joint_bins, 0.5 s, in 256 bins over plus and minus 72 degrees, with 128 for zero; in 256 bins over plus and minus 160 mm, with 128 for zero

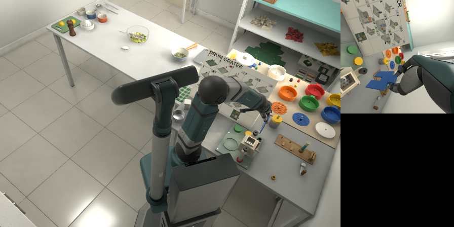R joints 78 1 130 3 -44, 148 -473 1164, -35 -35 -87, 71 -70 0, 12, tips 16 29 124, 16 67 125, 6 45 63. Torso joints 734. Base. Camera -434 313 2150, 58 -25 -78, -30 -95 7

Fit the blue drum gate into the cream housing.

128 128 128 128 128 0 128 128 128 128 128 128 128 128 128 128 135 128 117
